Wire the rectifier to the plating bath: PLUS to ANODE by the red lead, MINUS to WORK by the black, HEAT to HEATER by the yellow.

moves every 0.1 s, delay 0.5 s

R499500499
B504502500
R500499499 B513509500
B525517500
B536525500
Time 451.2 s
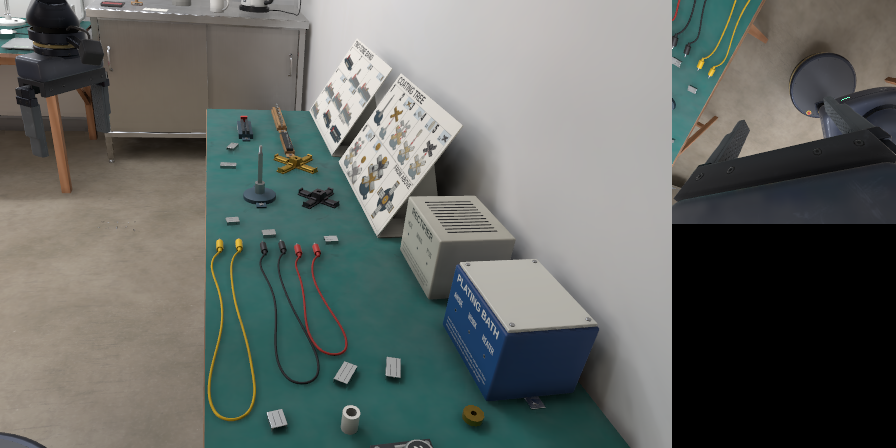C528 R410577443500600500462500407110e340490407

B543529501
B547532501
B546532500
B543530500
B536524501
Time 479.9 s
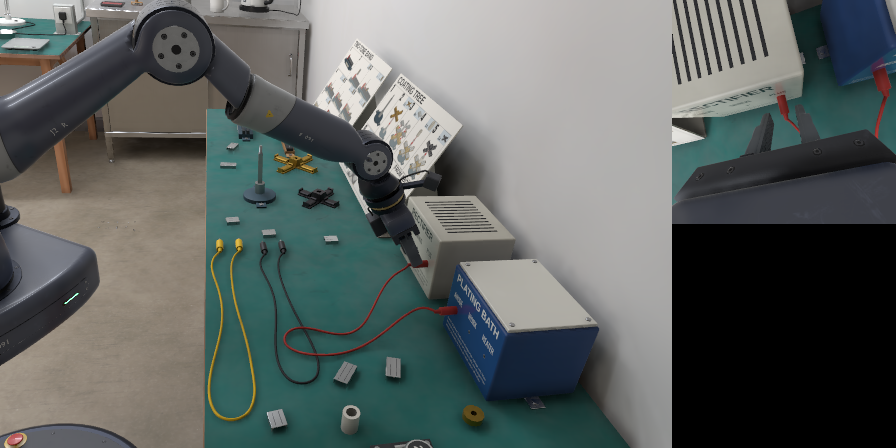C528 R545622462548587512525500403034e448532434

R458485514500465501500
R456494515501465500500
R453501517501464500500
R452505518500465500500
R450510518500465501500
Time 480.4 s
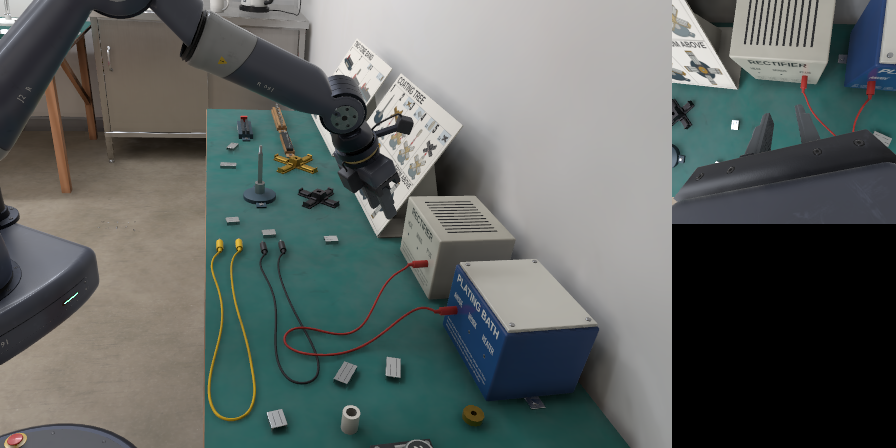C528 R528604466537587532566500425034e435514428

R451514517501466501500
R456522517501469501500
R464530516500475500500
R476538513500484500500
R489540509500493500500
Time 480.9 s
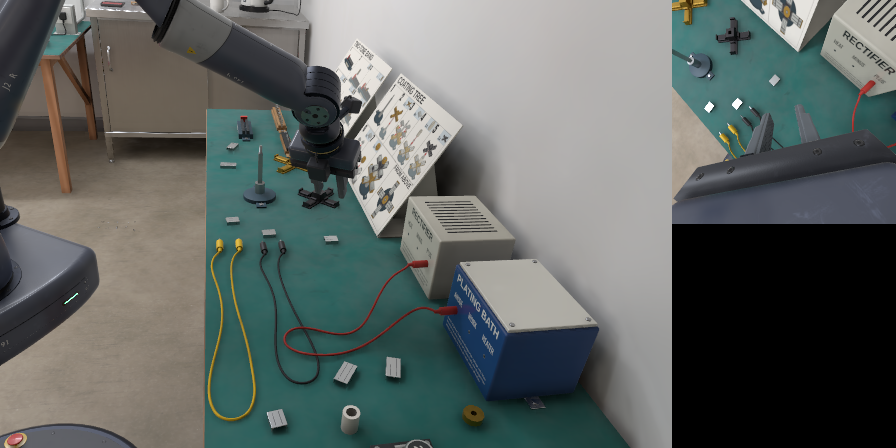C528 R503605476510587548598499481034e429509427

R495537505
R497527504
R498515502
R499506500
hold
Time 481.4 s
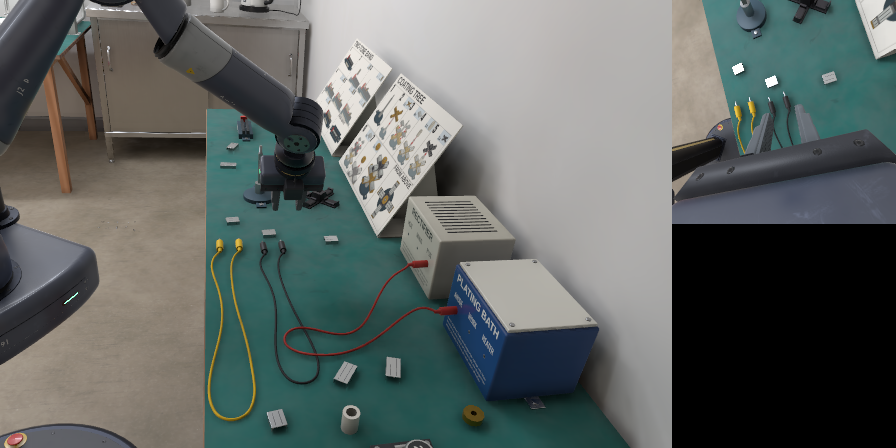C528 R487623484491587549598500520034e435515434

hold
hold
R499507504
R498516509500499500500
R498523511
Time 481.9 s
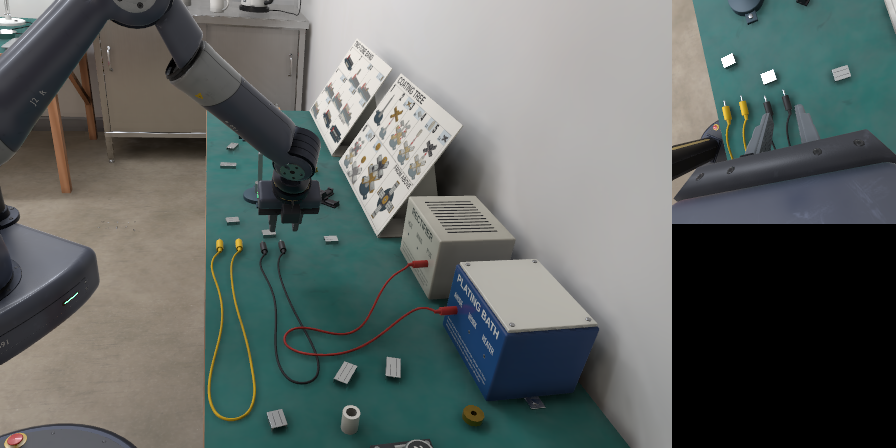C528 R487631485490587549598500520034e438520436

R498526511500499500500
R498523507
R499518502
R499511499
R499506499
R499502499
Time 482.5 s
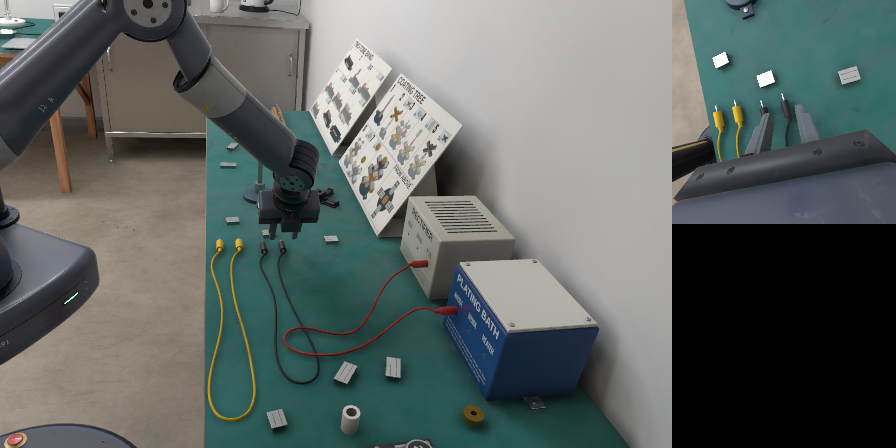C528 R487640490489587548598500521034e442526440

hold
hold
R499500499500500500466
hold
hold
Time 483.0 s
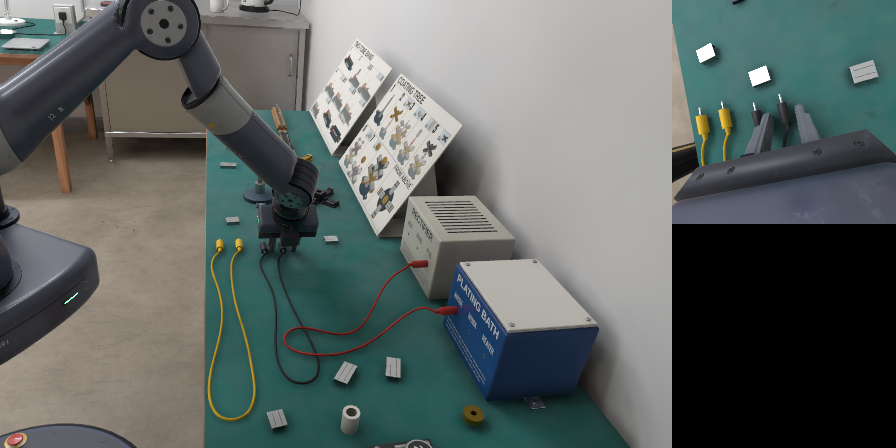C528 R486646491489587549598500522034e445530441

hold
hold
hold
hold
hold
R499491500
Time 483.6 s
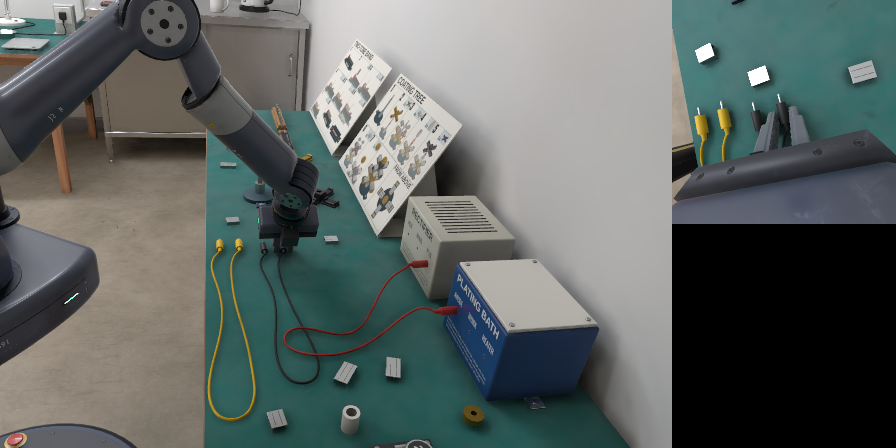C528 R487646491489587549598500522013e445530441

R499480499
R500466498500502500500
R502455496500505500500
R505447492500510500500
R507444488500515500500
R508443485500518500500
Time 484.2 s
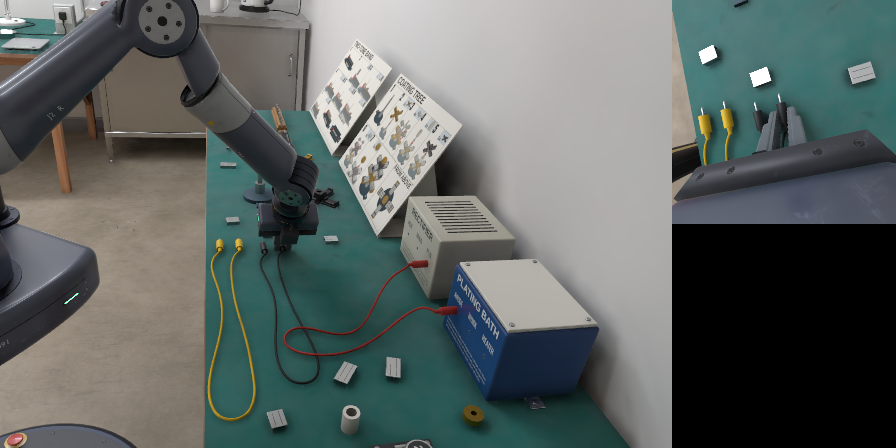C528 R487641491489587549598500521013e443527441

R510443483500519500500
R515449477500520500500
R519455469500522500500
R523465462500522500500
R527474456500522500500
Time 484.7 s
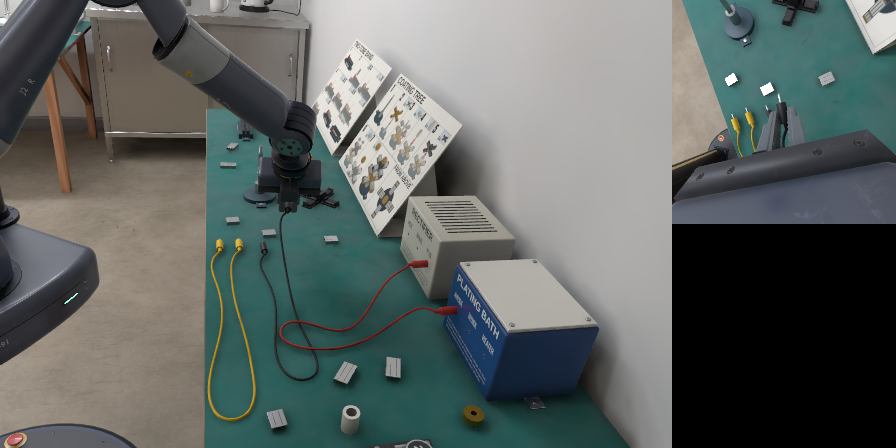C528 R490614486501587550600500499013e429510433

R530485454500521500500
R532491452500520500500
R531497450500519500500
R532501450500519499500
R532507451499520500500
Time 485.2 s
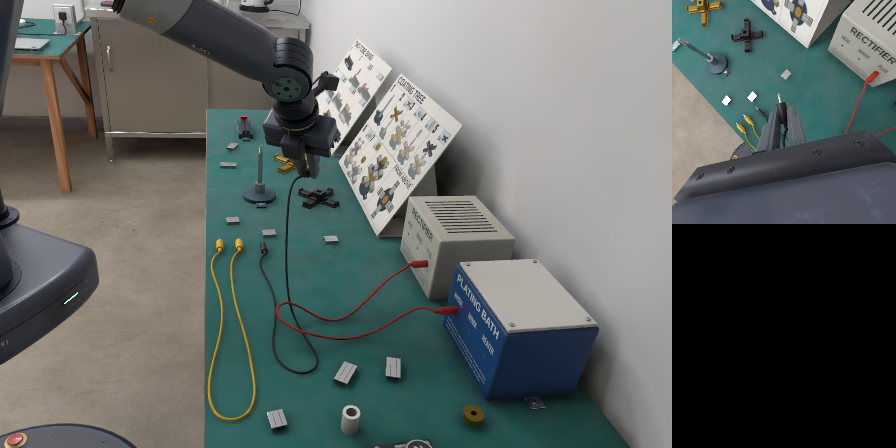C528 R503592465522587545589500455013e418501422

R533512453499521500500
R533519457499521499500
R531526461500520499500
R530535467500520500500
R528541474499519500500
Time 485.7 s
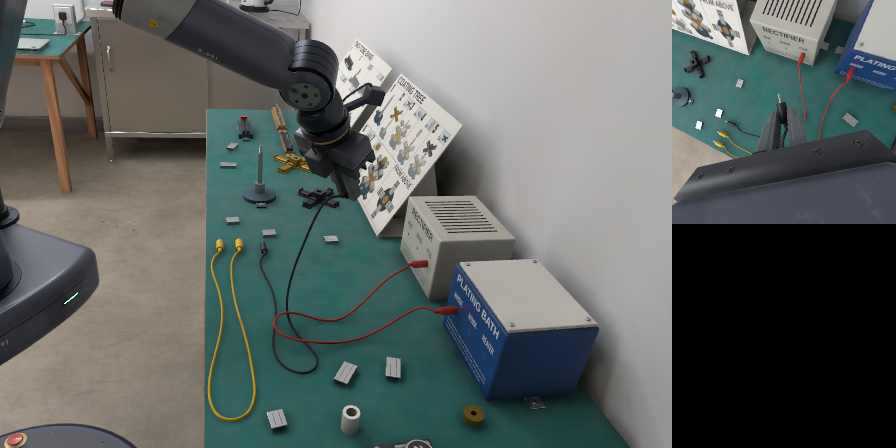C528 R521593438536587533567501425013e423503415

R526543480499517500500
R525542485500514499500
R523538492500509499500
R521533498500505499500
R519528502500503500500
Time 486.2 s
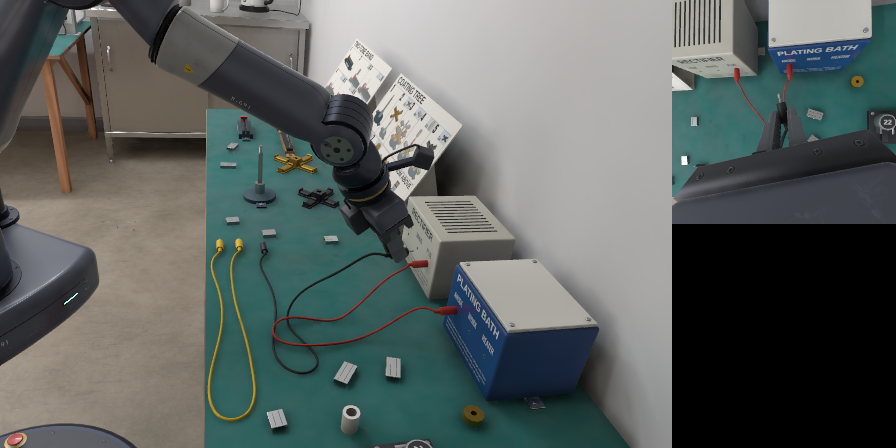C528 R538611419545587517535500406013e437514410

R516523504
R510514504
R505506502
R501501500
hold
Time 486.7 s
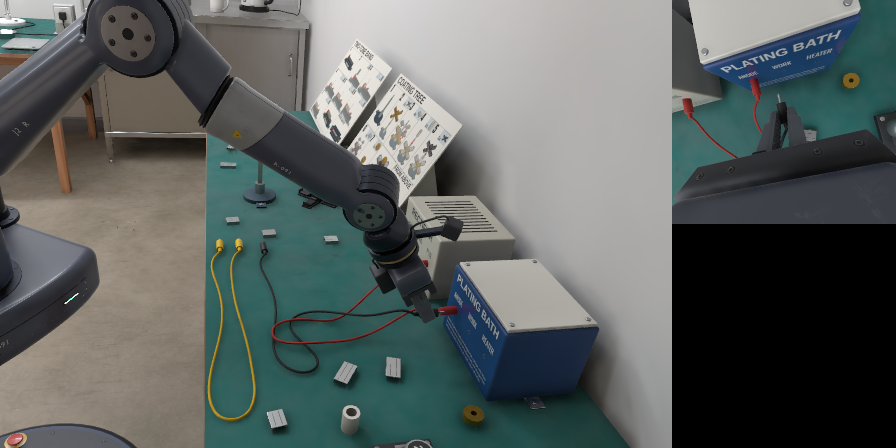C528 R549628416547587511522501402013e451531410

R499500500
hold
hold
hold
R503499493
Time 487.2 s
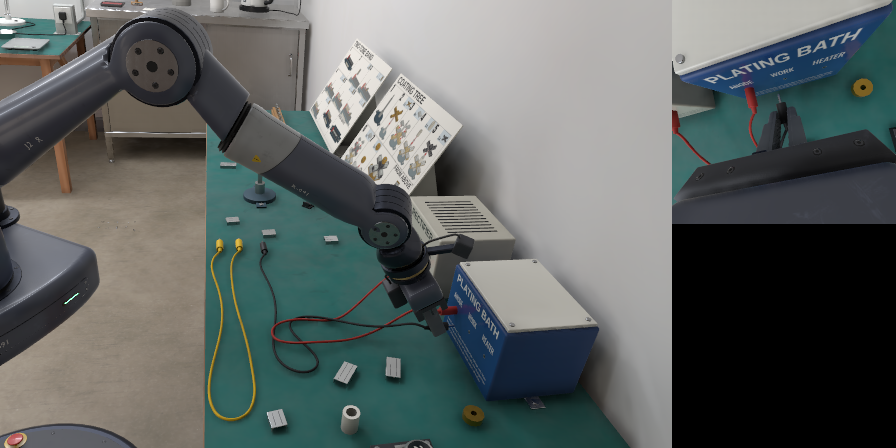C528 R553632417548587511522500402013e454536411

R508500487
R508500491
R506499499500500499500
R506499501
R506499501
R507498501
R506498502
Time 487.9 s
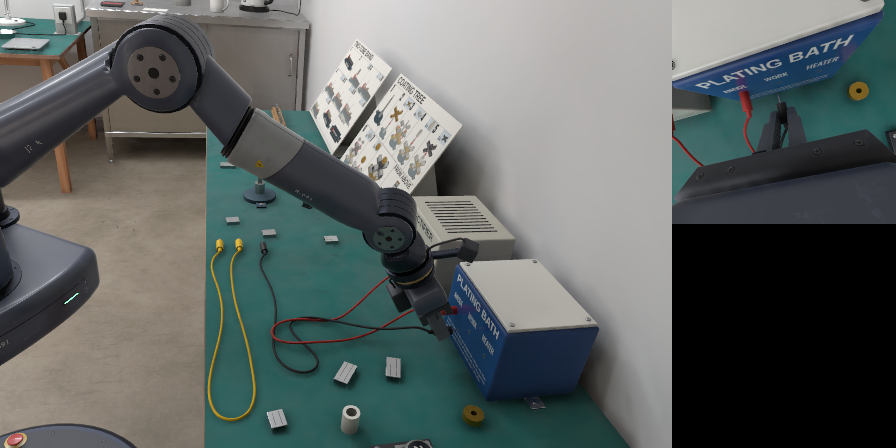C528 R556633414547587511522501402013e456539409

R504499500
hold
R501499500
hold
R501498500
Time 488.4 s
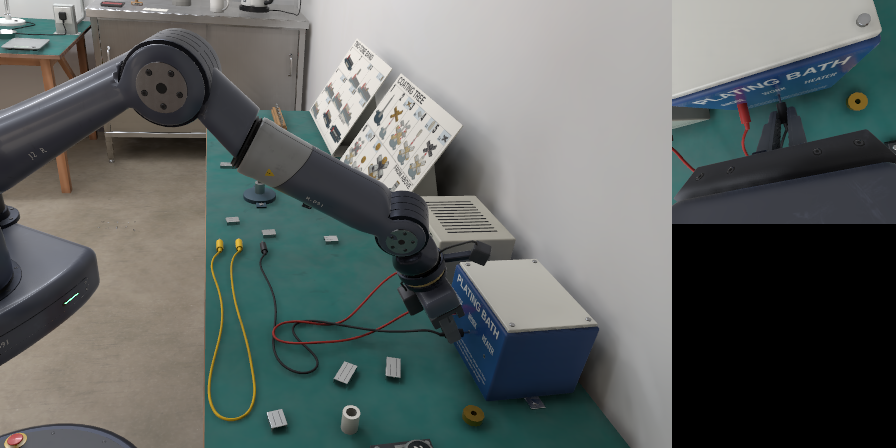C528 R559633415547587511522500402013e457542410

R503498500
R506498501
R509498502
R510498502
R509498502
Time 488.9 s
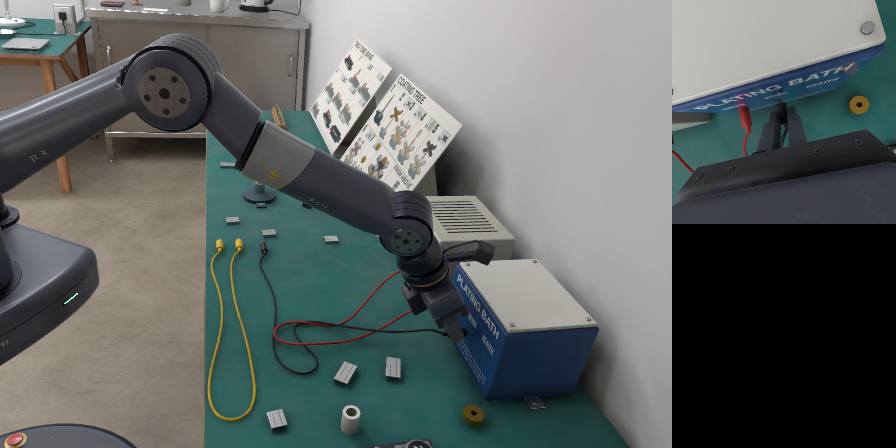C528 R560633415548587511522500402013e458543410

hold
hold
R501498500
R497499499
R496499499
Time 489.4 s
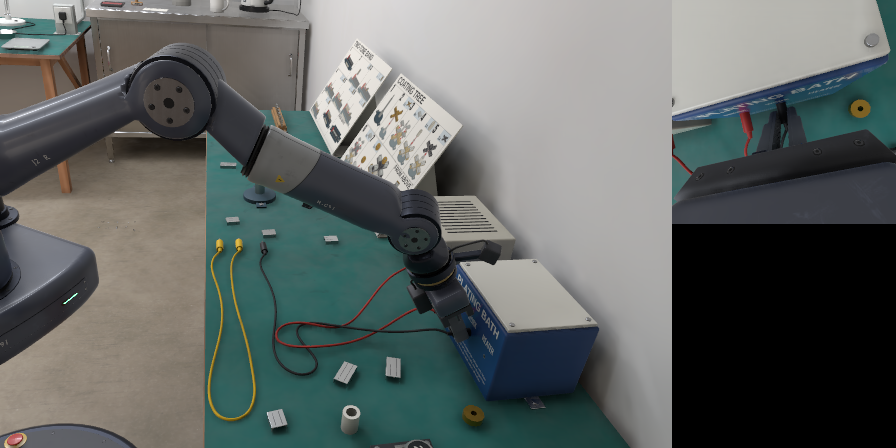C528 R562633415546588511522501402013e459545410

hold
hold
R497498499500500500521
hold
hold
hold
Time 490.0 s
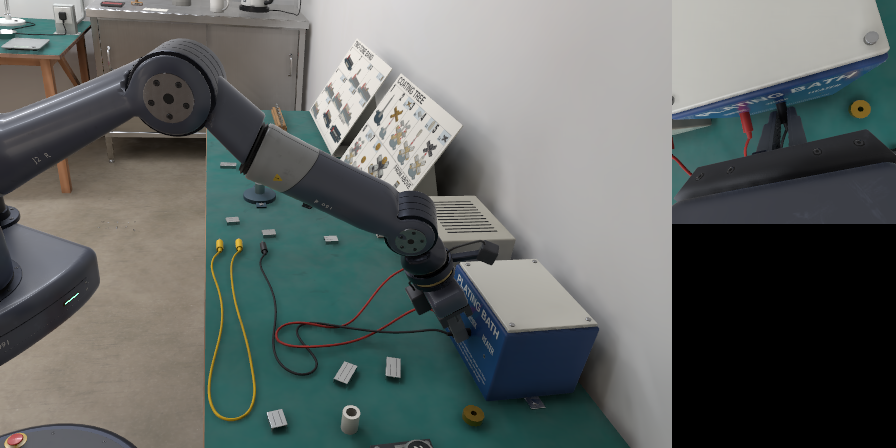C528 R562633415548587511522500402013e458544410

hold
hold
R498498500
R494491499
R489480498
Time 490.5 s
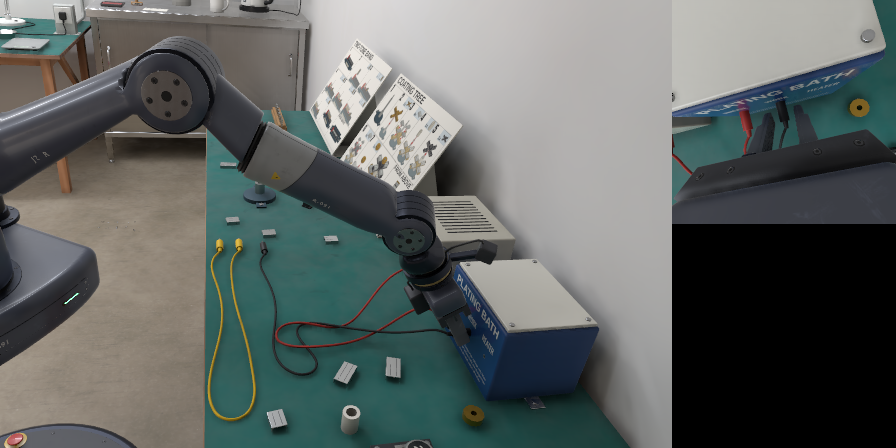C528 R561633415548587511522500402034e458543410

R481467498500498500500
R474460501500495500500
R468457510500488500500
R463459522500480501500
R460465530500475501500
R458470535500473500500
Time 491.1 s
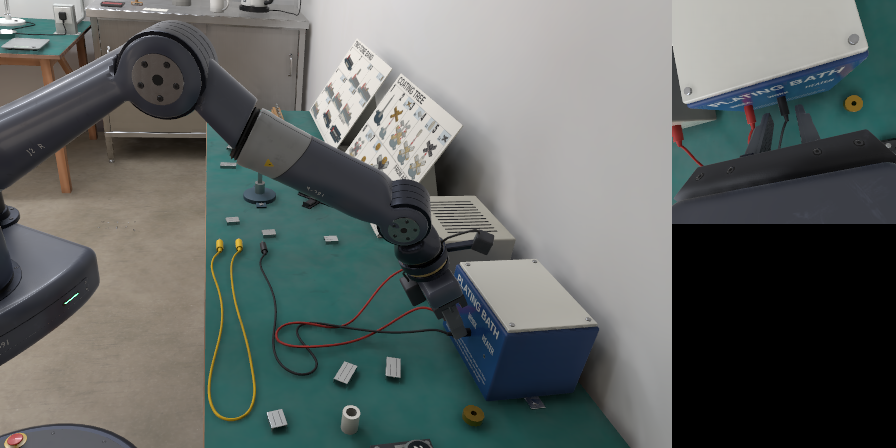C528 R556625415548587511523500403034e454535410

R456480538500472500500
R453488541500471500500
R453496541501471501500
R452502541501472501500
R453505541501472500500
